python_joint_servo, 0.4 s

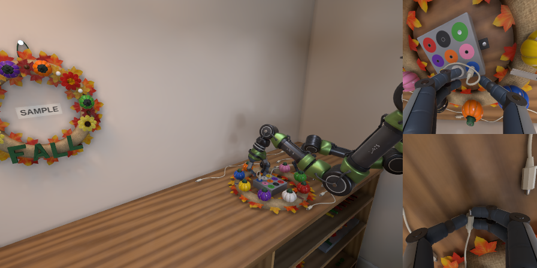R joints -33 15 88 -35 -78 -124, 551 13 -2, 4 -1 -100, -92 38 -4, 6, tips 0 -12 128, 12 11 129, -12 11 129. L joints 8 19 98 -21 -96 -125, 592 307 82, 3 -22 -97, 39 90 -19, 30, tips 0 24 145, 12 -23 147, -12 -23 147. Torso joints 612. Base. Camera -93 1071 630, 81 -49 -31, -53 -85 -3
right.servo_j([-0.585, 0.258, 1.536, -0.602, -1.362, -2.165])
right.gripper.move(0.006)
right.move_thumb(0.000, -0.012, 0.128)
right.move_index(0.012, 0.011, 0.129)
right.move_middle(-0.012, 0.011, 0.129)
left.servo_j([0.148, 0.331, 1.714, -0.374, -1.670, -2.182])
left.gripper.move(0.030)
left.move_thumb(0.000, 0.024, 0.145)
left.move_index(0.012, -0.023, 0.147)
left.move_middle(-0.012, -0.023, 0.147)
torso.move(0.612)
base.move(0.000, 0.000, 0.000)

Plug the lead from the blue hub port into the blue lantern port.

right.servo_j([-0.585, 0.266, 1.618, -0.606, -1.391, -2.181])
right.gripper.move(0.000)
right.move_thumb(0.000, -0.003, 0.123)
right.move_index(0.012, 0.004, 0.126)
right.move_middle(-0.012, 0.004, 0.127)
left.servo_j([0.146, 0.339, 1.728, -0.376, -1.691, -2.188])
